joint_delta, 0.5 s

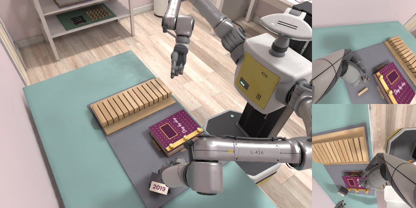R joints 125 91 -109 127 -65 40 3, 506 -140 157, 62 76 -18, -11 -13 -98, 0, tips 17 39 134, 17 63 135, 7 47 80, -11 43 71. L joints 107 63 -96 72 143 -69 35, 699 218 120, -49 -58 -64, -85 18 49, 3, tips 16 -37 134, 17 -64 136, 7 -47 80, -11 -44 71. Torso joints 420. Base. Camera 935 540 853, -30 -59 -75, -89 45 1

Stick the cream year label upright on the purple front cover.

R500500500500500501500500t500500500i500500500m500500500r500500500 L528581414604504625924498t500498500i500502500m500500500r500500500 B500500500
